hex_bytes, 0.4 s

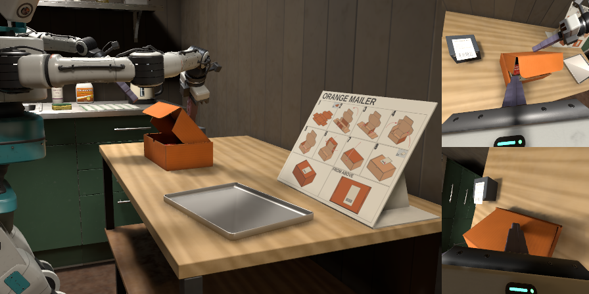R -103 197 1534, -12 82 56, 46 54 -70, 0. L -321 131 1629, 67 73 -13, 24 -38 -89, 0. Base. Camera 1169, 0 19 98, 100 0 0

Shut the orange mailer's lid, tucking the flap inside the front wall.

800800800800800800FFF888B6796469C5A876CFFF800800800
